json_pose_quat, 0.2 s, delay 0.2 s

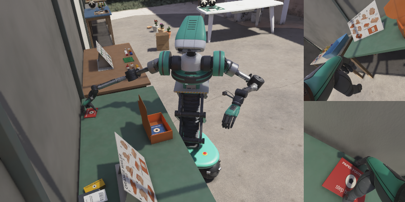R 248 -853 20, -3 10 -99, 27 -96 -10, 96, tips 15 -12 123, 23 102 126, 6 104 125, -10 40 66, -21 39 60. L 492 262 162, 19 -12 -97, -86 45 -22, 47, tips 15 -16 125, 21 -78 126, 4 -78 126, -13 -78 121, -28 -80 109. Base. Camera 1748 129 1122, -82 -23 -53, -22 97 -8
{"right": {"position": [0.248, -0.853, 0.020], "rotation": [0.051, -0.989, -0.136, 0.010], "gripper": 0.096, "thumb": [0.015, -0.012, 0.123], "index": [0.023, 0.102, 0.126], "middle": [0.006, 0.104, 0.125], "ring": [-0.010, 0.040, 0.066], "little": [-0.021, 0.039, 0.060]}, "left": {"position": [0.492, 0.262, 0.162], "rotation": [0.052, -0.514, 0.850, -0.100], "gripper": 0.047, "thumb": [0.015, -0.016, 0.125], "index": [0.021, -0.078, 0.126], "middle": [0.004, -0.078, 0.126], "ring": [-0.013, -0.078, 0.121], "little": [-0.028, -0.080, 0.109]}, "base": [0.000, 0.000, 0.000]}

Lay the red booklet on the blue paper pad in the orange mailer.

{"right": {"position": [0.244, -0.848, 0.020], "rotation": [0.060, -0.989, -0.132, 0.010], "index": [0.023, 0.106, 0.124], "middle": [0.007, 0.107, 0.126]}, "left": {"position": [0.493, 0.261, 0.163], "rotation": [0.052, -0.514, 0.850, -0.099], "gripper": 0.046, "index": [0.021, -0.078, 0.125]}}
